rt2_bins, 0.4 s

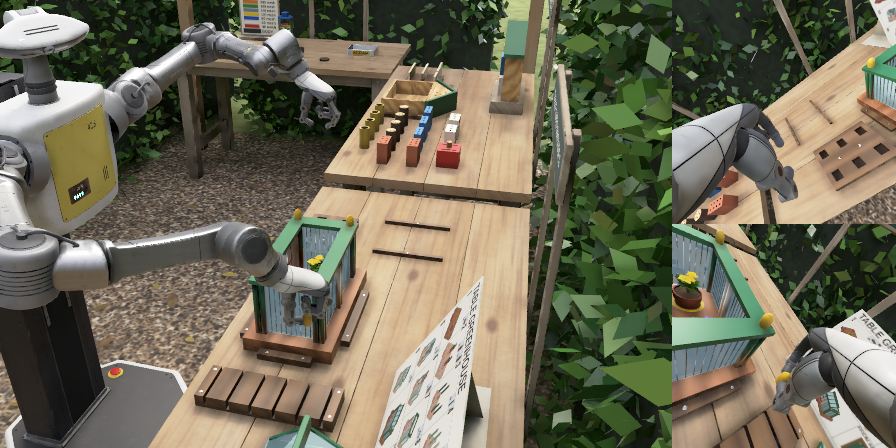R 730 -220 150, 2 0 -100, 81 59 2, 3, tips 18 38 122, 18 65 123, 7 48 68, -11 46 60. L 560 441 295, -2 -1 -100, -100 1 2, 20, tips 16 -26 122, 17 -76 124, 6 -47 80, -11 -43 71. Base. Camera 1064 -1183 926, -24 84 -48, 96 27 -1

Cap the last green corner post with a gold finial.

0 72 155 170 127 129 154 255 127 128 128 128 128 128 128 128 128 128 128 128 128 128 128 128 128 128 207 128 128 128 128 128 128 128 128 128 128 128 128 128 128 128
